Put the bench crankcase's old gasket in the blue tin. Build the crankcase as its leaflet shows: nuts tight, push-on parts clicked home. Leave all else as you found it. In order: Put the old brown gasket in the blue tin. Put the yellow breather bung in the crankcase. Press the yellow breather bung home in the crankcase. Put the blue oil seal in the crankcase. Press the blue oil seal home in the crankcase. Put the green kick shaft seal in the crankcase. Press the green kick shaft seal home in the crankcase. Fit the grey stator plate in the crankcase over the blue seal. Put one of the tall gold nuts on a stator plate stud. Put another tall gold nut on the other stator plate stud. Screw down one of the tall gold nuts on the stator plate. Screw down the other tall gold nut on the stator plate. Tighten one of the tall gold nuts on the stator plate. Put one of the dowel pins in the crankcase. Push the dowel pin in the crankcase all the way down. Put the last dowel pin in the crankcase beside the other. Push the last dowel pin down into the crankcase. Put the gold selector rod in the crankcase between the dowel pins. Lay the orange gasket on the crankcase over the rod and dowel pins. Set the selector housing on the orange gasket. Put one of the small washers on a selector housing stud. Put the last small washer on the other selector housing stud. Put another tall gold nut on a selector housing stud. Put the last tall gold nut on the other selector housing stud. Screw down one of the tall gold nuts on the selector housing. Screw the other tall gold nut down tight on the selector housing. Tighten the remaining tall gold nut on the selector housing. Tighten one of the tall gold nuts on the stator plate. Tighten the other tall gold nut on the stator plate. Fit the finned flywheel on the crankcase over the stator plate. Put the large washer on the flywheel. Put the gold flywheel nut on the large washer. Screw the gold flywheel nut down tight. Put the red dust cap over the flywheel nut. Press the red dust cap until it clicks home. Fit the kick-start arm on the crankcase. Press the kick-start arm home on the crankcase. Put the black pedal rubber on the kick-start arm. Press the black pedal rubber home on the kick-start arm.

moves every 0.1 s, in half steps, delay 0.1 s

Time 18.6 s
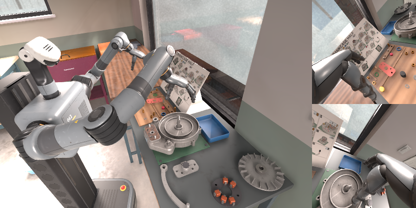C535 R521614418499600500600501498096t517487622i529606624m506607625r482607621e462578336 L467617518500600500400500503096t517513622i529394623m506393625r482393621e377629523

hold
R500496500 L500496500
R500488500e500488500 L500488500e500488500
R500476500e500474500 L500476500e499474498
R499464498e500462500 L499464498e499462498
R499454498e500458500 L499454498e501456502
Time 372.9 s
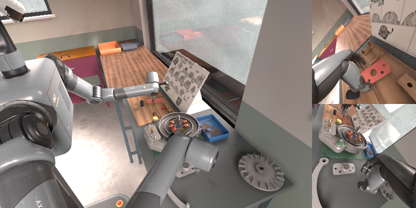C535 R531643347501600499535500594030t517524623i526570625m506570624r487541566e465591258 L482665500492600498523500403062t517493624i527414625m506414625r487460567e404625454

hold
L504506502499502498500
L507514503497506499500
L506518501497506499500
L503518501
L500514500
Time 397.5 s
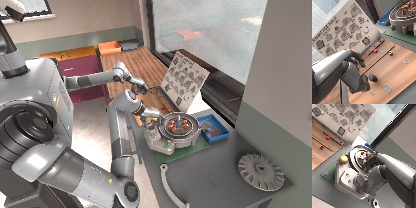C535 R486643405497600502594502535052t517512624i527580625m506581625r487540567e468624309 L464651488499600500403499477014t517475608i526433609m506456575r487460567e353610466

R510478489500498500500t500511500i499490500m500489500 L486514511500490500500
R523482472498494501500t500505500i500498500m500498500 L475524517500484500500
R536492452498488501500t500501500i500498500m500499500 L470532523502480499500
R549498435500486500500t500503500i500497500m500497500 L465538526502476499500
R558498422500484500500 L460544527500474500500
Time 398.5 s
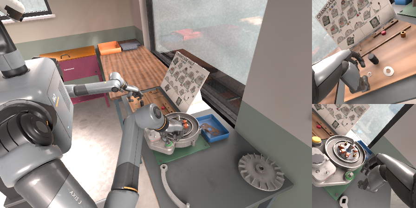C535 R512640372498600500582502557021t517529622i525566624m506568623r487540565e466610273 L453670496499600499412499453014t517475608i526433609m506456575r487460567e347617455

R564500416500482500500i500504501 L500510500
R560500418499484498500
R557500425499484498500 L500502500
R548500437499486498500t500499500
R538502451499490498500 L500500500
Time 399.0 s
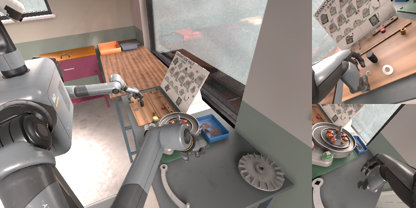C535 R528640351499600499572502570029t517524624i526570625m506570625r487540567e462598260 L453671496499600500412499453014t517475608i526433609m506456575r487460567e347617455

R522512468498494501500
R513518483
R505516492500498500500
R501512497
R500506500
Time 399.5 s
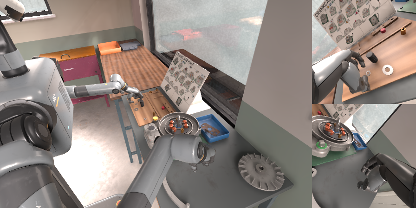C535 R531643347498600499569502572029t517524624i526570625m506570625r487540567e461596258 L453671496499600500412499453014t517475608i526433609m506456575r487460567e347617455

hold
hold
L500508500501500497500
L500518500
L500520500
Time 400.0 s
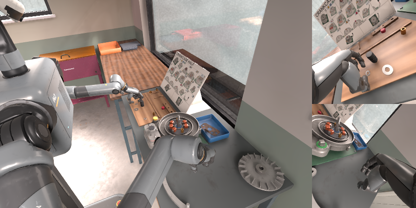C535 R531644347498600499569502572029t517524624i526570625m506570625r487540567e461597258 L453673496500600500412500453014t517475608i526433609m506456575r487460567e347618454

L502514499
L500512500
L500508500
L500504500
hold
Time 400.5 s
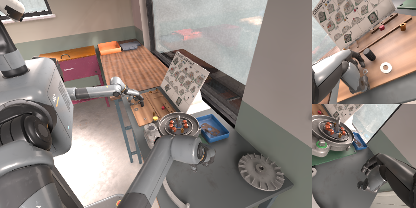C535 R531644347499600499569502572029t517524624i526570625m506570625r487540567e461597258 L453676496500600500412500453013t517475608i526433609m506456575r487460567e348619453

hold
Lt500495500i500505500
hold
Li500505500
Li500505500
L500502500i500505500
Lt500499500i500505500
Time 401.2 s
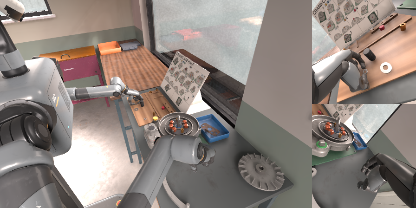C535 R531644347498600499569502572029t517524624i526570625m506570625r487540567e461597258 L453676496500600500412500453005t517470608i525439609m506456575r487460567e348619453

Lt500498500i500505500
Lt500499500i500502500
Lt500499499i500502499m500500499r500500499
Lt500498499i500502498m500500497r500500497
Lt501496499i500504498
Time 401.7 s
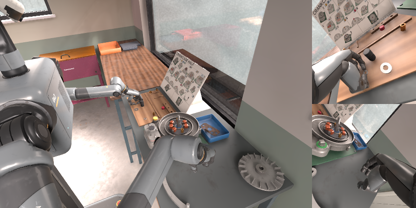C535 R531644347498600499569502572029t517524624i526570625m506570625r487540567e461597258 L453676496500600500412500453004t517470607i525442609m506456574r487460566e348619453

Lm500500497r500500497
Lm500500497r500500497
hold
Lt500497499m500500497r500500497
L500500500
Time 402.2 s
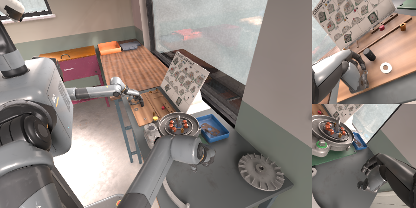C535 R531644347499600499569502572029t517524624i526570625m506570625r487540567e461597258 L453676496500600500412500453004t517469608i525442609m506456570r487460562e348619453

L499492498m500500497r500499498
L500486500
L500482500
L500476500
L500470500
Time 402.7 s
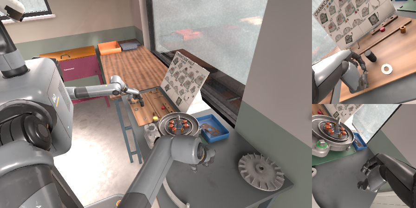C535 R531644347498600499569502572029t517524624i526570625m506570625r487540567e461597258 L453672496500600500412500453004t517470608i525443609m506456567r487459560e347618454

L501462497
L504450488500502500500
L511450468498506501500
L521464443498510501500
L529476421500514500500
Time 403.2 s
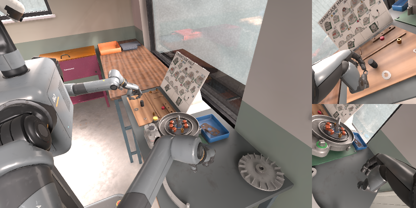C535 R531643347499600499569502572029t517524624i526570625m506570625r487540567e461597258 L455661489500600499410499456004t517470608i525443609m506456567r487459560e347616456

L533480409500516500500
L534480406500518500500
L535480404500518500500
L535482404500518500500
L536482403500518500500
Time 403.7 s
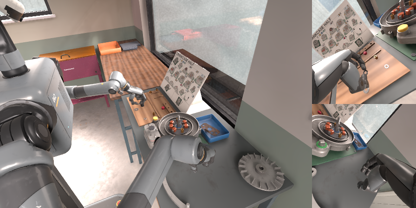C535 R531644347499600498569502572029t517524624i526570625m506570625r487540567e461597258 L465655463500600500404500472004t517470608i525443609m506456567r487459560e352619456

L535480401497518499500
L535480404497518499500
L536480405500518500500
L536480403500518500500
L536480403498518501500
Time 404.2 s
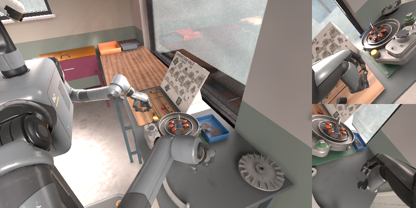C535 R531643347499600498569502572029t517524624i526570625m506570625r487540567e461597258 L475649436500600500401500489004t517470608i525443609m506456567r487459560e367625456

L535480404498518501500
L535482404499518498500
L535484404499518498500
L535486404498518501500
L533490409498516501500
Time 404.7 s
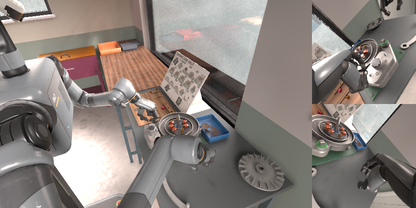C535 R531643347499600498569502572029t517524624i526570625m506570625r487540567e461597258 L484644409500600500400500506004t517470608i525443609m506456567r487459560e387630451

L529498421500514500500
L523504434499512498500
L517510455497510499500
L509518476
L502520492
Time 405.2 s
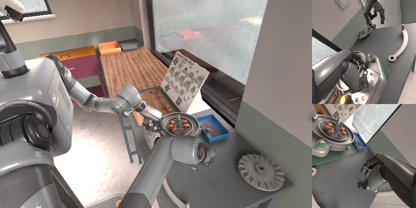C535 R531644347499600499569502572029t517524624i526570625m506570625r487540567e461597258 L490646394499600500401499516004t517470608i525443609m506456567r487459560e397631446

L501514497
L500508500
hold
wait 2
L500502500
L501508497501502502500t502496498
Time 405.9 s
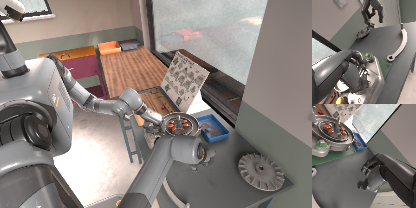C535 R531644347498600499569502572029t517524624i526570625m506570625r487540567e461597258 L490649393500600500401500516004t517470608i525443609m506456567r487459560e396631445

L501512497
L502510499
L500506500
L500506500
L500508500
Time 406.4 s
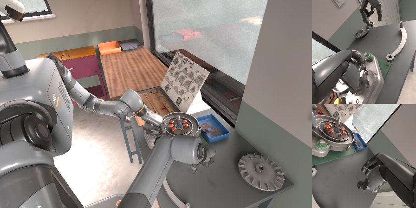C535 R531644347498600499569502572029t517524624i526570625m506570625r487540567e461597258 L491651393499600500401499517004t518470608i525443609m506456567r487459560e396631445

L498510501
L500500500
L500498500t500497500
hold
hold
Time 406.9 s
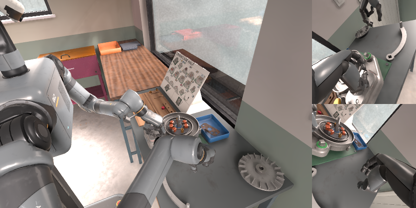C535 R532644347498600499569502572029t517524624i526570625m506570625r487540567e461597258 L491651393499600500401499517003t518469607i525442609m506456567r487459560e396631445

hold
hold
L500496500
L500494500
L497494499
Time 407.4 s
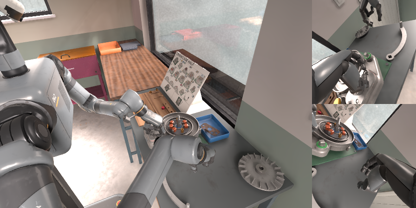C535 R531644347498600499569502572029t517524624i526570625m506570625r487540567e461597258 L491650393499600500401499517004t517470607i525443609m506456567r487459560e397631445

hold
hold
L498500501
hold
hold
hold
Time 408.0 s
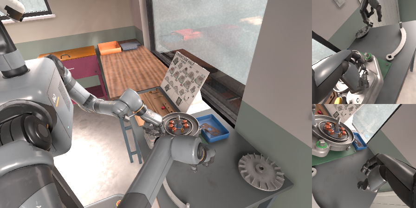C535 R531644347498600499569502572029t517524624i526570625m506570625r487540567e461597258 L490650393499600500401499517004t517470607i525443609m506456567r487459560e396631445

L500502500
L500504500
L500504500
L500504500
L500504500
L500506500
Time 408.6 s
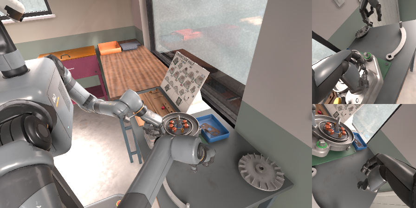C535 R531644347498600499569502572029t517524624i526570625m506570625r487540567e461597258 L490651393499600500401499517004t517470607i525443609m506456567r487459560e396631445

L500506500
L500508500
L500508500
L500508500
hold
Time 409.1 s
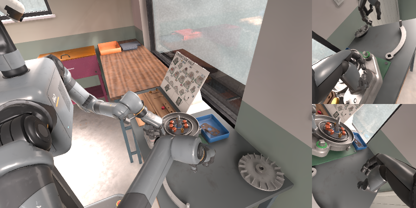C535 R531644347498600499569502572029t517524624i526570625m506570625r487540567e461597258 L490653393499600500401499517004t517470608i525443609m506456567r487459560e395632445

hold
L500500500
hold
hold
hold
hold
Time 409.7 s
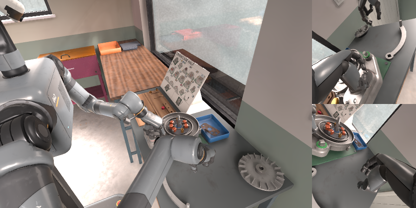C535 R531644347498600499569502572029t517524624i526570625m506570625r487540567e461597258 L490653393499600500401499517004t517470608i525443609m506456567r487459560e395632445

hold
L498500501t500498500i500502499
Lt500499500i500500501
Lt500501500i500499500
Lt500502500i500498500
Lt500503500i500497500
Lt500504500i500496500
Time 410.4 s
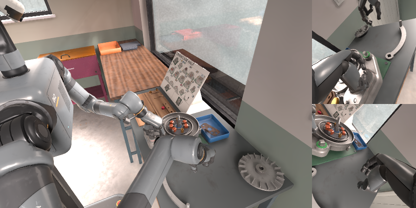C535 R531644347498600499569502572029t517524624i526570625m506570625r487540567e461597258 L490653393499600500401499517005t517471608i525442609m506456567r487459560e395632445

Lt500502500
Lt501500500i500497500
Lt500499500i500498500
hold
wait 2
L500494500
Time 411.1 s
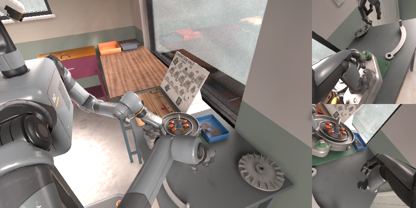C535 R531644347498600499569502572029t517524624i526570625m506570625r487540567e461597258 L490653393499600500401499517009t517472608i525438609m506456567r487459560e395632445

L500486500
L500480500i500499500m500500503r500500502
L500478500t500499500m500500505r500501504
L500484500m500500506r500501505
Lm500500505r500501505
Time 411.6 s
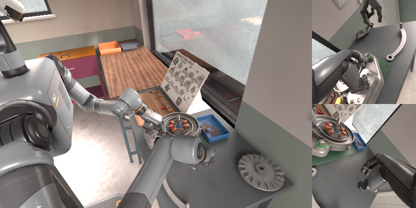C535 R531644347498600499569502572029t517524624i526570625m506570625r487540567e461597258 L490648393499600500401499517009t517472608i525437609m506456572r487460563e397631445

Lr500500503
hold
hold
L499486503t500503500i500496500
L496474509500498500500
L492476529499494498500t500503500
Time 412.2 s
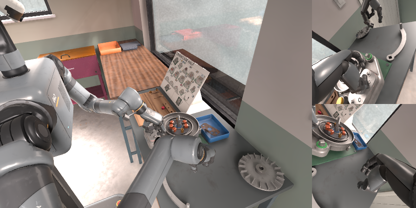C535 R531644347498600499569502572029t517524624i526570625m506570625r487540567e461597258 L490646394499600500401499516010t517472608i526435609m506456574r487460566e397631445

L483486553500490500500
L475494574500486500500
L472502588500484500500
L469510594500484500500
L468518597500482500500
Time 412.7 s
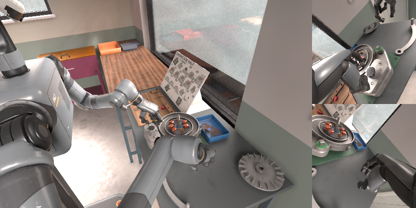C535 R531644347498600499569502572029t517524624i526570625m506570625r487540567e461597258 L484644412499600499400499505013t517474608i526433609m506456574r487460566e383629452

L470524596500482500500
L470528593503482501500
L471538591503482501500
L473548587500484500500
L475556578500486500500
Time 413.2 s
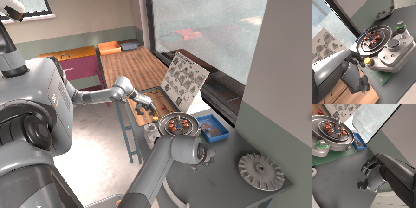C535 R531644347498600499569502572029t517524624i526570625m506570625r487540567e461597258 L476653438499600499401499488013t517474608i526433609m506456574r487460566e365625455

L478560567502488499500
L484554554502490499500
L487544541500492500500
L492534526
L495528510501498502500
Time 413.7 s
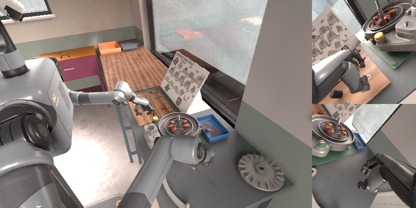C535 R531644347498600499569502572029t517524624i526570625m506570625r487540567e461597258 L471667453500600499402499478013t517474608i526433609m506456574r487460566e358624453

L498518504
L500510500
L502506499
hold
hold
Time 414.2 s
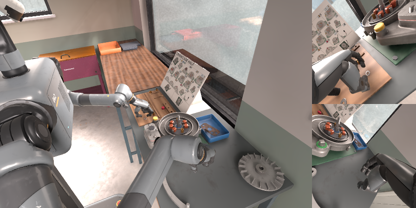C535 R531644347498600499569502572029t517524624i526570625m506570625r487540567e461597258 L471671454499600499403499478013t517474608i526433609m506456574r487460566e358624452

hold
L500508500501500497500
L501516502
L501518502
L501516502500498500500
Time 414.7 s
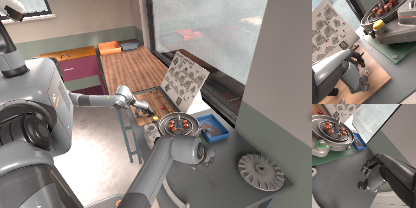C535 R531644347499600499569502572029t517524624i526570625m506570625r487540567e461597258 L471674454500600500403500478013t517474608i526433609m506456574r487460566e357625452

L500512500
L500508500
L500504500
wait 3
L500502500
hold
L500504500
